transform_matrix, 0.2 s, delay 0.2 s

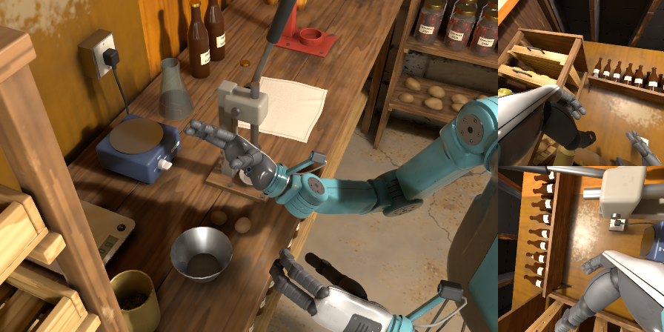R 541 -381 266, 71 26 66, 32 -95 3, 96, tips 15 -12 123, 21 106 124, 4 106 125. L 506 -115 273, 16 -97 -16, -84 -5 -53, 36, tips 15 -21 124, 21 -73 125, 4 -73 125. Camera 703 201 826, -26 -65 -71, -93 36 1
right matrix: -0.629 0.322 0.708 0.541 -0.192 -0.947 0.259 -0.381 0.754 0.026 0.657 0.266; gripper: 0.096; thumb: 0.015 -0.012 0.123; index: 0.021 0.106 0.124; middle: 0.004 0.106 0.125
left matrix: -0.509 -0.845 0.163 0.506 -0.224 -0.053 -0.973 -0.115 0.831 -0.532 -0.162 0.273; gripper: 0.036; thumb: 0.015 -0.021 0.124; index: 0.021 -0.073 0.125; middle: 0.004 -0.073 0.125

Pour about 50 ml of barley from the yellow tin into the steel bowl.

right matrix: -0.538 0.551 0.638 0.544 -0.215 -0.821 0.528 -0.357 0.815 0.147 0.560 0.234
left matrix: -0.619 -0.773 0.138 0.517 -0.303 0.072 -0.950 -0.135 0.725 -0.630 -0.279 0.245; gripper: 0.037; thumb: 0.016 -0.021 0.124; middle: 0.004 -0.074 0.125
